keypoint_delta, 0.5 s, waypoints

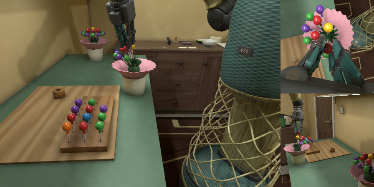R -47 138 696, 13 92 37, 90 4 -43, 19. Camera 380, 1 46 89, 100 -2 0

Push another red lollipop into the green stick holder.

R502506504507500496494500502
